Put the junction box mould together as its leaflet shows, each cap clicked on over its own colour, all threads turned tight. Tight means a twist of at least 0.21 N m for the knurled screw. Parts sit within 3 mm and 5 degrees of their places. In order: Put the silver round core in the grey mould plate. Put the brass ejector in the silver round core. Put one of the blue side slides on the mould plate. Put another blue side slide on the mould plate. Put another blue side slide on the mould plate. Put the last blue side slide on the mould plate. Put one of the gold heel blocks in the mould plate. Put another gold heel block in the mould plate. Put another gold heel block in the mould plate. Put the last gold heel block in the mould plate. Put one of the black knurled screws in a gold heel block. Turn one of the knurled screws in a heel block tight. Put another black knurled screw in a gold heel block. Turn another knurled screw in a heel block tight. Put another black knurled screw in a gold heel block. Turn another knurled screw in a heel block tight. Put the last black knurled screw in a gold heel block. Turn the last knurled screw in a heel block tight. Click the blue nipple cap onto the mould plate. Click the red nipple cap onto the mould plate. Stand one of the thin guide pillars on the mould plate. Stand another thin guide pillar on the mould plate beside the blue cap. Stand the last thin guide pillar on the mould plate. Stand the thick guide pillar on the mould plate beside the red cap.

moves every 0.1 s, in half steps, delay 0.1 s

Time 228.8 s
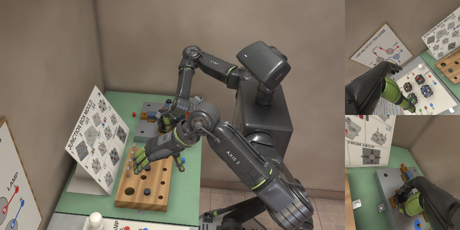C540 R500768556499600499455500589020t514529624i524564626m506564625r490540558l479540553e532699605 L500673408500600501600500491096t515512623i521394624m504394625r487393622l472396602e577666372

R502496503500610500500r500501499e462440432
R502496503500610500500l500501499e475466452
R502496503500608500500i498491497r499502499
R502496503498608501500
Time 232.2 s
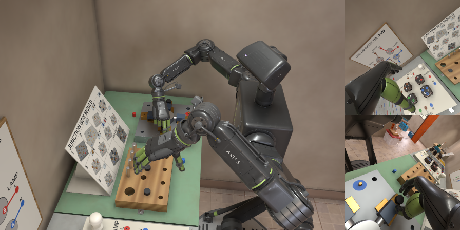C540 R500767556500600500539500408036t515521624i524572626m506572625r490541562l478540557e543698615 L500673408500600501600500491096t515512623i521394624m504394625r487393622l472396602e577666372

R502498499503394501500r500500502e427496435
R503498501503392501500r500500502l501500501
R503498501502392499500l501500501
R503498501502394499500r500499501
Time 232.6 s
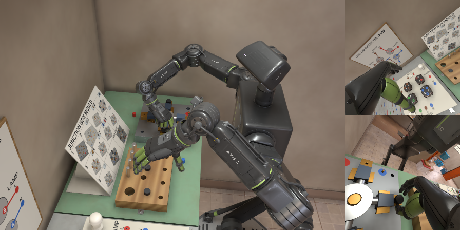C540 R500768556499600499593500463036t515521624i524572626m506572625r490541565l478539559e530697602 L500673408500600501600500491096t515512623i521394624m504394625r487393622l472396602e577666372

R501498502503394501500
R502500503503392501500e469484453
R502500503503392501500e476464456
R502498503501392502500e486454467
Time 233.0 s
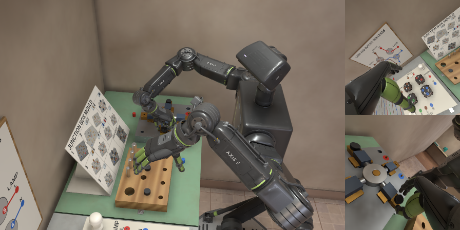C540 R500768556500600500595500532036t515521624i524572626m506572625r490540566l479539559e524696595 L500673408500600501600500491096t515512623i521394624m504394625r487393622l472396602e577666372

R502498503500394500500
R504498503502394499500
R504498503502394499500
R502498503500394500500e512472509
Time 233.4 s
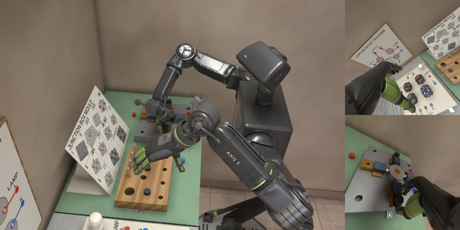C540 R500767556500600500534500594036t515521624i524572626m506572625r490540566l479539559e523687591 L500673408500600501600500491096t515512623i521394624m504394625r487393622l472396602e577666372

R502500503500394500500
R503498501500394500500e529486539
R503498501500394500500
R501500502500394500500e553498569
